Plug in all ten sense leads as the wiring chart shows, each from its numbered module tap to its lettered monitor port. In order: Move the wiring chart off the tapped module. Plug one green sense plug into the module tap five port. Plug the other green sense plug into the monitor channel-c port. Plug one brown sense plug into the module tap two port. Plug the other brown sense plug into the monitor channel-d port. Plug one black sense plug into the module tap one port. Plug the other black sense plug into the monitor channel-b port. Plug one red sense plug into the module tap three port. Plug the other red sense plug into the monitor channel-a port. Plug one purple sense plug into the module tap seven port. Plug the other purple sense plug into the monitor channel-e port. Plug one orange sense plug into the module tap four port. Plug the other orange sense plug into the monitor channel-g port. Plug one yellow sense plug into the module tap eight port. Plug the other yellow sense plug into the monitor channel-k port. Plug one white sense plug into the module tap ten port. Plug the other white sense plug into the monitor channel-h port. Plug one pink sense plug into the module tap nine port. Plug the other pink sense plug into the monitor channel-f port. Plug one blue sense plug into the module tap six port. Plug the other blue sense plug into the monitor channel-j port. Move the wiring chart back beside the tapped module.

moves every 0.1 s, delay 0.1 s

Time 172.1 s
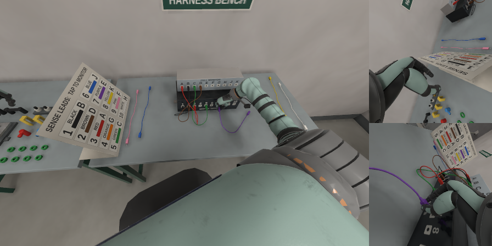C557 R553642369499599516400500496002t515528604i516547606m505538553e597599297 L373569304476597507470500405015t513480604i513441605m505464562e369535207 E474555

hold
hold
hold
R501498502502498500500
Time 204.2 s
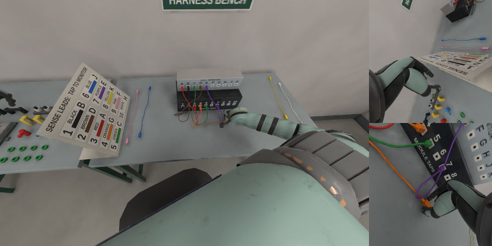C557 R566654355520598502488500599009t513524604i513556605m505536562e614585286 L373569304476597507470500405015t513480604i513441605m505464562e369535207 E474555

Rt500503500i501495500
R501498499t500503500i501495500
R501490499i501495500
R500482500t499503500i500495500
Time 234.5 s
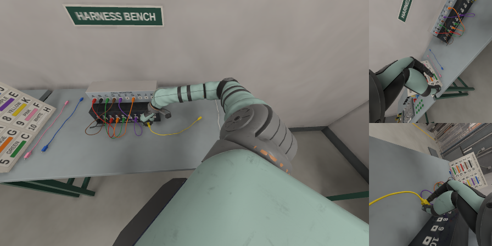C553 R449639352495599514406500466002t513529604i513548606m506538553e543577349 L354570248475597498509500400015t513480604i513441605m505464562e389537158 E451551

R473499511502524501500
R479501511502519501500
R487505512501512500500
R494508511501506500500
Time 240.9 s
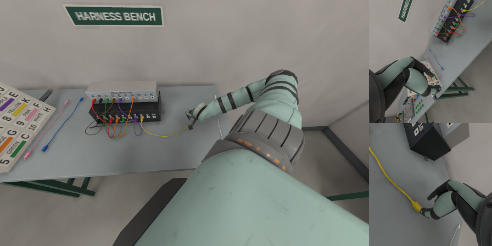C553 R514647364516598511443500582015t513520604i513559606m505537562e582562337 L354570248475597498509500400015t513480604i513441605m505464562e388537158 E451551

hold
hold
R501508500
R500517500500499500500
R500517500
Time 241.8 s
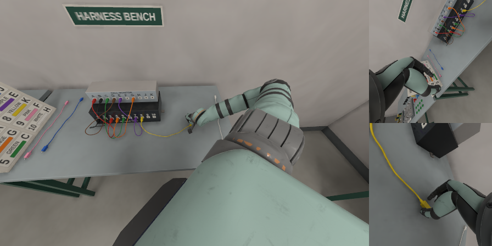C553 R513655365516598511443500582015t513520604i513559606m505537562e581569336 L354570248475597498509500400015t513480604i513441605m505464562e388537158 E451551

hold
hold
R503500498t500504501i500494500
R505501498
R504500498i500494500
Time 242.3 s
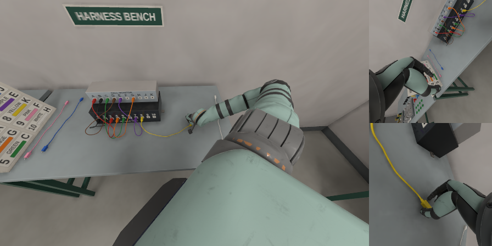C553 R514655364516598512442500582012t513522604i513556606m505537562e582569336 L354570248475597498509500400015t513480604i513441605m505464562e388537158 E451551

Rt500505500i501494500
Rt500505500i501494500
Rt500506500i501494500
Rt500506500i501494500
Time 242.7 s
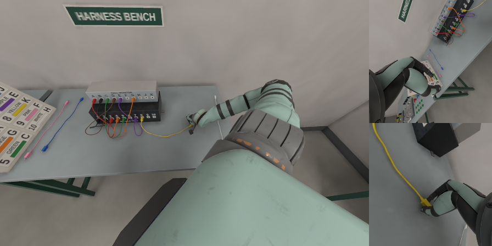C553 R515655364516598512443500582004t513526605i513550606m505537562e582569336 L354570249475597498509500400015t513480604i513441605m505464562e388537158 E451551

R501498499t500503499i500496499
R501491499t500507497i501493497m500500499
R501482500t500509497i501490496m500500497
R501479500t500507498i501494498
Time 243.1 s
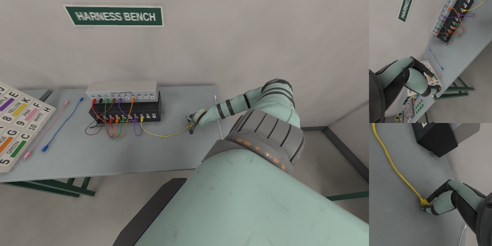C553 R515652364516598512443500582002t513528605i513548606m505537561e582565336 L354570248475597498509500400015t513480604i513441605m505464562e388537158 E451551

R500481499t501505499i501496499m500500497
R500488499m500500497
Ri501495498
hold
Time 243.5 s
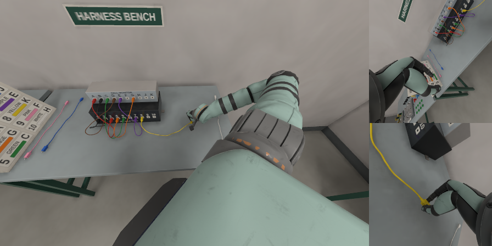C553 R515647364517598512443500582002t513528605i514548606m505537558e582561337 L354570249475597498509500400015t513480604i513441605m505464562e388537158 E451551

hold
R487491502500494500500
R471483504500486500500t501507498i501494498m500500499
R459477506499479500500
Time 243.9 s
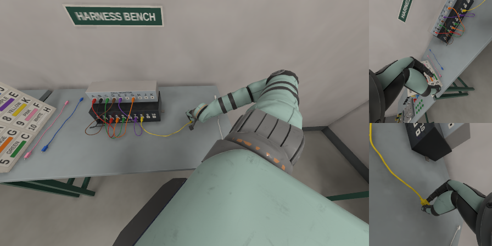C553 R510645365516598513437500578002t513527605i514548605m505537557e580561339 L354570248475597498509500400015t513480604i513441605m505464562e388537158 E451551

R450472508499474500500i501493498m500500498
R446469510500472500500t501509497i501491497m500500498
R444468510500471501500t501510497i501490497m500500498
R444467510499471501500t501511496i502489496m500500498
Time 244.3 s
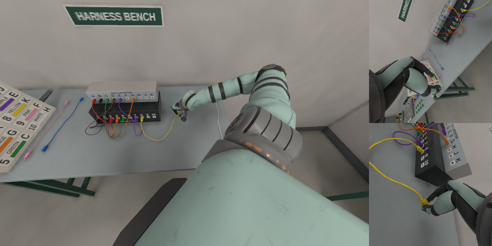C553 R488633369511598517412501547002t513528605i514548606m505537555e570559345 L354570249475597498509500400015t513480604i513441605m505464562e388537158 E451551

R446468510499472501500t501512496i502487495
R449470509500474501500t501514495i502486494m500501498
R454474509500476501500
R466484509500482501500
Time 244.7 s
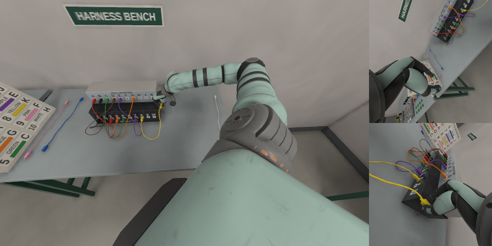C553 R464620373502598519400501508001t513528604i513547605m505538553e553558351 L354570248475597498509500400015t513480604i513441605m505464562e388537158 E451551

R480495509500490501500
R492503510500496501500
R499507509
R501505506
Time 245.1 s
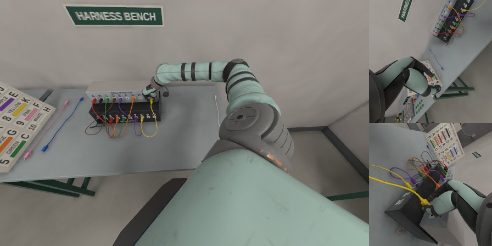C553 R456620378499598518400500494002t513528604i513547605m505538553e548562352 L354570248475597498509500400015t513480604i513441605m505464562e389537157 E451551

R501502502t502511496i502489496
Rt501507498i501493498
Rt501506498i501494498m500499501
hold
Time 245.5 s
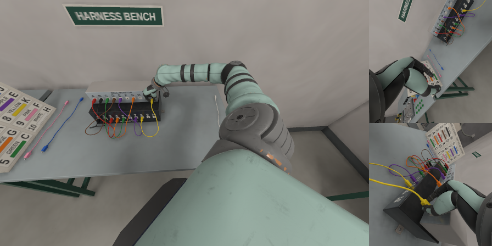C553 R456621379499598518400500494002t513528604i513548606m505538553e547562352 L354570248475597498509500400015t513480604i513441605m505464562e389537157 E451551

hold
Rm500500501
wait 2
R501498500
hold
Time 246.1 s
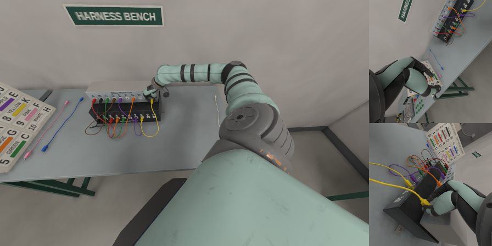C553 R456621379499598519400500494002t513528604i513548605m505537554e547562352 L354570248475597498509500400015t513480604i513441605m505464562e389537157 E451551

R501498499
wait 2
R501499502501501500500
R500499505503502500500
R500498506
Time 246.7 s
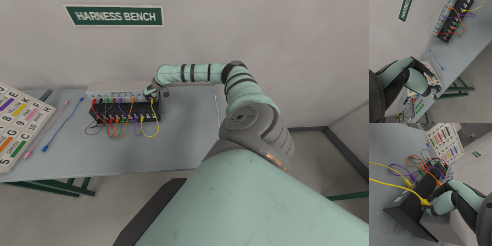C553 R456621381499598521400500496002t513528604i513548605m505537554e547562352 L354570248475597498509500400015t513480604i513441605m505464562e389537157 E451551

R501498506
R501499504
Rt501507498
Rt500509498i501492497
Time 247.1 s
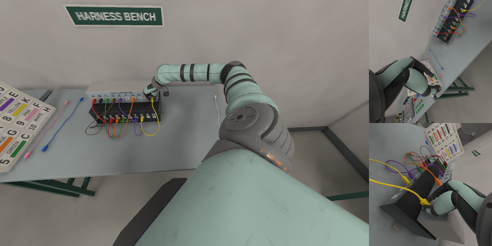C553 R456621382499598521400500496002t514528604i513548605m505537554e546563353 L354570248475597498509500400015t513480604i513441605m505464562e389537158 E451551

Rt500510498i501491497m500500499
Rt500511497i502489496
Rt501516495i503485494
R501499503t502525489i505476488
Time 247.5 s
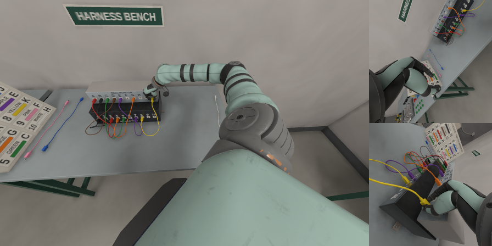C553 R456621382499598521400500496002t514528605i514548605m506537554e546563353 L354570248475597498509500400015t513480604i513441605m505464562e389537158 E451551

R501499505t503531484i506470482
R501499506i505470481
R502499507t502531484i506469481
R503500507
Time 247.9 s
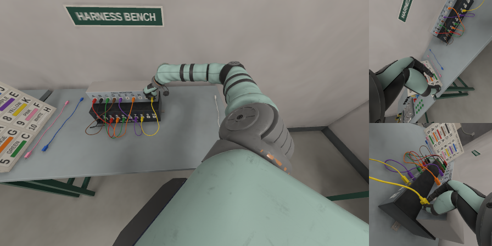C553 R455621384499598521400500496000t515530604i514547605m506537553e546563353 L354570249475597498509500400015t513480604i513441605m505464562e389537158 E451551

R503501507
R504501508
R504501508
R503500508
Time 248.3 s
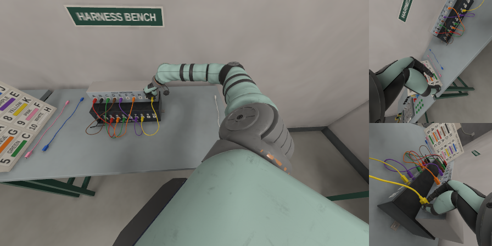C553 R456621385499598521400500495000t515530604i514548605m506537553e546563354 L354571249475597498509500400015t513480604i513441605m505464562e389537159 E451551

R502499506
hold
R502500505
hold
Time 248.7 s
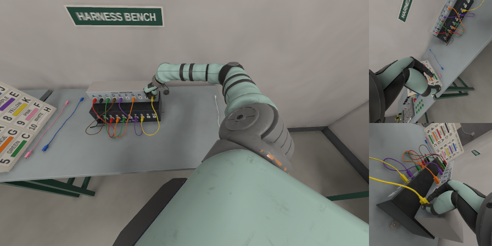C553 R455621386499598521400500496000t516530604i514547605m506537553e545564353 L354571249475597498509500400015t513480604i513441605m505464562e389537159 E451551

R503500506
hold
hold
hold
R502499502t499521491i503478489
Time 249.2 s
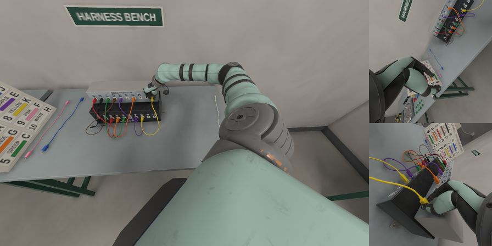C553 R455621386499598521400500495000t516530604i514547605m506537553e545564354 L354571249475597498509500400015t513480604i513441605m505464562e388537159 E451551

R502498499500500500500t500505498i501495498
R501499499t501499500i500501500
Rt500499500i499501500
Rt500498500i499502500
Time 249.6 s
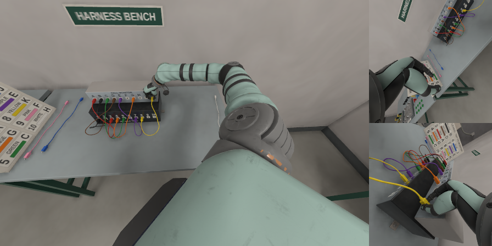C553 R455621384499598521400500495003t516527604i514550606m506537553e545563352 L354570248475597498509500400015t513480604i513441605m505464562e388537157 E451551

R502496498t500498500i500502500
R502484495500499500500t499494500i500506500m500500502
R505473490500496500500t498493500i499509499m500499504
R515476480500488500500m500500505
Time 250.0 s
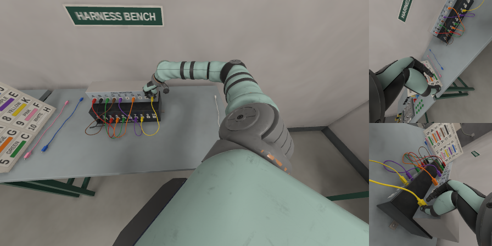C553 R456615382498598521400500493010t515523604i514555606m506537555e548560352 L354570248475597498509500400015t513480604i513441605m505464562e389537157 E451551

R525483471499479500500t498497500i499504500m500500505
R531491468499473500500m500500505
R532497467499471500500
R532499467499471499500i500499500e521492493
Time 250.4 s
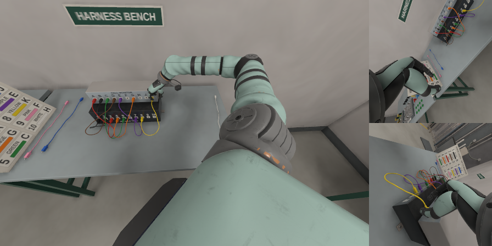C553 R468611369491598519410500457015t513520604i513559606m506537561e560555350 L354570248475597498509500400015t513480604i513441605m505464562e388537158 E451551

R531500467499471499500m500500501e519491493
R531500467498471499500
R531499467498471499500
R532499467499471499500
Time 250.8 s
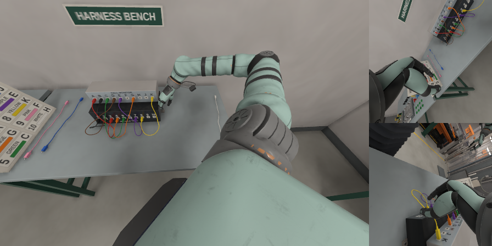C553 R482611355485598513437500423015t513520604i513559605m506537562e568551347 L354570248475597498509500400015t513480604i513441605m505464562e388537158 E451551

R532499467499471499500
R532499467499471499500
R532500467499471499500
R531500467499471499500
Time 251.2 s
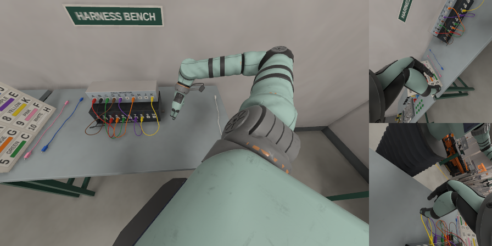C553 R495611340481598506476501403015t513520604i513559605m506537562e573546344 L354570248475597498509500400015t513480604i513441605m505464562e388537158 E451551

R531500468499471499500
R532502472499471499500
R533505477499471498500
R535509485500471498500
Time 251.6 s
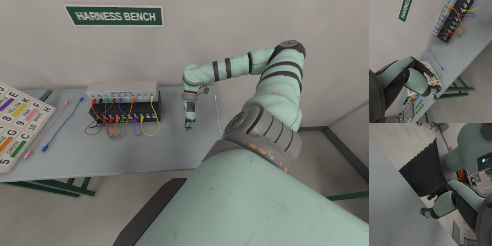C553 R509612328481598497519500402015t513520604i513559605m506537562e576542342 L354570248475597498509500400015t513480604i513441605m505464562e388537158 E451551

R536513492500471499500
R537517499500471499500
R538520505500471499500
R539521507500471499500
